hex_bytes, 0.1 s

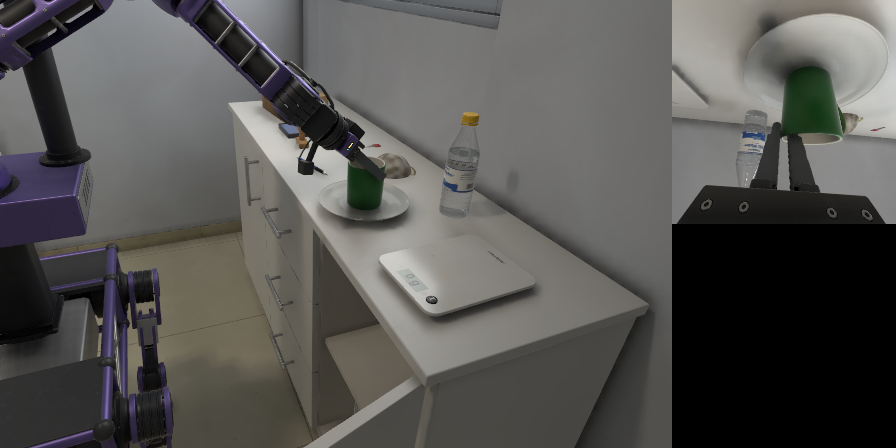R 96 359 846, 64 67 36, -48 -2 88, 10. Camera 817, 2 50 87, 100 -3 0

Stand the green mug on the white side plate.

800800800800800800FFF
